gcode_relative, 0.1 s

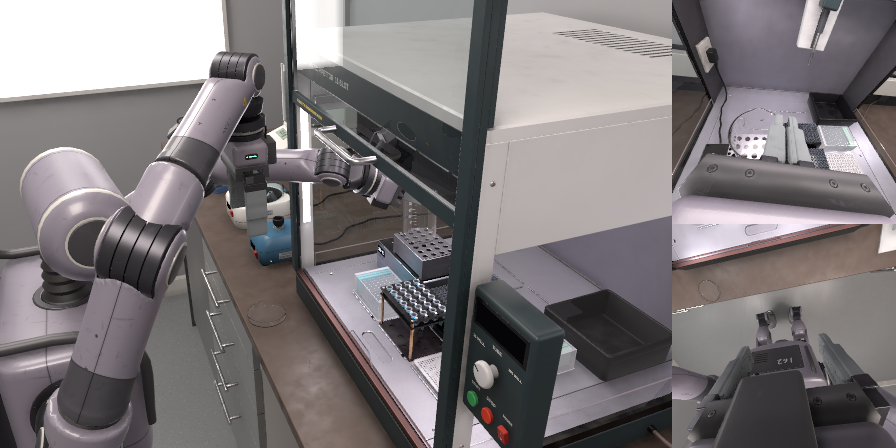R 333 -76 1320, 0 0 -100, 0 -100 0, 94. L 725 52 1224, 90 -14 -41, -15 -99 0, 6. Camera 137 -917 1732, 34 83 -45, 93 -38 0

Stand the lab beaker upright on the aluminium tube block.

T2 G91 G1 X4.3 Y-0.6 Z-7.1 A0.0 B0.0 C0.0 S0.5
